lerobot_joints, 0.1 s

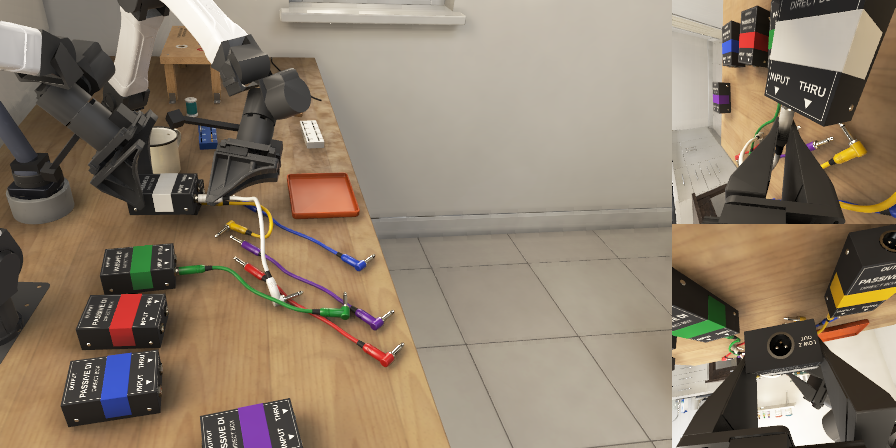R joints 74 -15 129 48 130 65, 208 -79 92, 69 4 -72, -4 100 2, 65. L joints 39 29 94 28 46 47, 321 -90 92, -15 -77 -62, -1 63 -78, 12. Camera 480 -829 548, 5 83 -56, 100 -2 5
{"right_j1.pos": 73.6, "right_j2.pos": -14.9, "right_j3.pos": 128.8, "right_j4.pos": 48.1, "right_j5.pos": 130.5, "right_j6.pos": 64.9, "right_grip.pos": 87, "left_j1.pos": 38.6, "left_j2.pos": 28.7, "left_j3.pos": 93.6, "left_j4.pos": 27.6, "left_j5.pos": 45.6, "left_j6.pos": 47.5, "left_grip.pos": 15}

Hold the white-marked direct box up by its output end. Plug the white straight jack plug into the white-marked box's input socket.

{"right_j1.pos": 73.3, "right_j2.pos": -14.9, "right_j3.pos": 128.8, "right_j4.pos": 48.1, "right_j5.pos": 130.5, "right_j6.pos": 63.9, "right_grip.pos": 73, "left_j1.pos": 38.6, "left_j2.pos": 27.5, "left_j3.pos": 95.8, "left_j4.pos": 24.0, "left_j5.pos": 46.1, "left_j6.pos": 48.8, "left_grip.pos": 2}
